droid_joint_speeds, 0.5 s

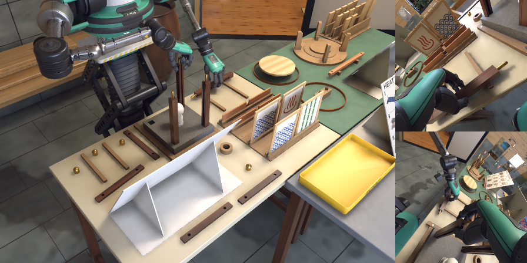R joints 84 36 -88 122 86 -54 -5, 310 60 235, -2 1 -100, 0 100 1, 16, tips 16 35 124, 23 66 125, 4 66 124, -10 40 66, -21 39 59. L joints -53 41 9 137 12 -45 32, 260 287 30, 0 0 -100, -100 2 0, 16, tips 16 -33 124, 23 -65 125, 4 -64 124, -10 -40 66, -22 -39 59. Torso joints 323. Base. Camera 1241 -667 980, -55 49 -67, 66 75 1

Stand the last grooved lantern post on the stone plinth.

[0.04, 0.00, 0.05, 0.01, 0.06, -0.05, 0.01, 0.75, -0.003, -0.037, 0.011, 0.002, 0.021, 0.004, -0.001, 0.021, 0.005, 0.000, 0.000, 0.000, 0.000, 0.000, 0.000, 0.00, 0.00, 0.00, 0.00, 0.00, 0.00, 0.00, 0.99, 0.000, 0.000, 0.000, 0.000, 0.000, 0.000, 0.000, 0.000, 0.000, 0.000, 0.000, 0.000, 0.000, 0.000, 0.000, 0.000, 0.000, 0.000, 0.000]
